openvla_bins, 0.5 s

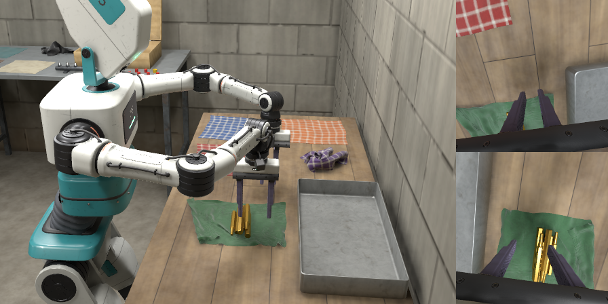R 78 176 1590, 0 91 41, -100 -4 7, 72. L 130 91 1769, -2 96 28, 99 4 -9, 28. Base. Camera 876, 0 -91 -41

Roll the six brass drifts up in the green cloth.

161 147 97 128 132 129 143 146 146 108 146 128 127 55 128 128 128
